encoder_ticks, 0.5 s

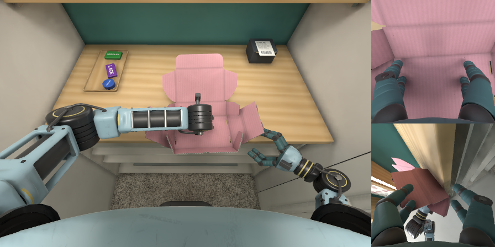R joints -33 4 31 112 -84 71 -59, 355 -267 40, 69 68 -26, -52 21 -83, 74, tips 19 -45 131, 19 45 131, -19 45 131, -19 -45 131. L joints 59 11 -90 96 -149 85 -4, 453 -42 24, 47 -1 -88, -3 -100 0, 112, tips 19 66 131, 19 -65 131, -19 -65 132, -19 66 131. Torso joints 762. Base. Head 0 60. Camera 117 -1 586, 51 0 -86, 0 -100 0
1668,2097,2405,3326,1093,2857,1373,74,19,-45,131,19,45,131,-19,45,131,-19,-45,131,2716,2176,1021,3146,350,3014,2004,112,19,66,131,19,-65,131,-19,-65,132,-19,66,131,762,0,0,2048,2047,2726

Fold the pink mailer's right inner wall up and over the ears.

1625,2043,2320,3453,982,2806,1464,74,19,-45,131,19,45,131,-19,45,131,-19,-46,131,2711,2177,1014,3139,343,3003,2004,112,19,65,132,19,-66,132,-19,-61,132,-19,63,132,761,0,0,2048,2047,2726
